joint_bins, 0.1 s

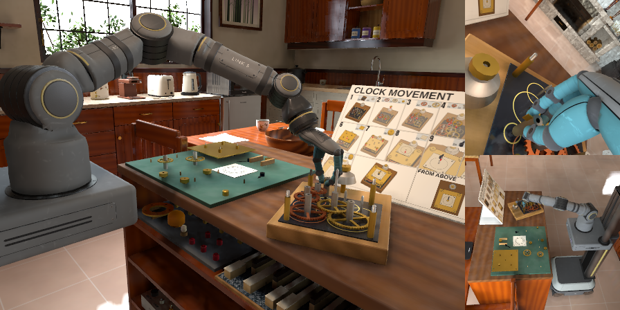R joints -16 61 -57 82 16 40 66, 526 -279 82, 3 -5 -100, -1 -100 5, 5, tips 13 28 105, 21 46 106, 5 45 105. Torso joints 590. Base. Camera -98 -657 323, 65 71 -26, 74 -67 1

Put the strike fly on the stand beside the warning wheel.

128 129 129 128 128 127 129 0 128 128 128 128 128 128 128 128 128 128 128 128 128
